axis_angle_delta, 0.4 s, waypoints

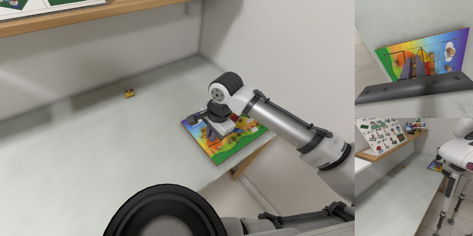R 520 -186 31, 0 -1 -100, 92 38 0, 11. Base. Camera 245 -14 506, 62 -11 -77, -18 -98 0

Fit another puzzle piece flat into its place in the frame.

position: 0.0 0.0 0.1; rotation: 0.98 -0.15 -0.14 0.2; gripper: 2.3
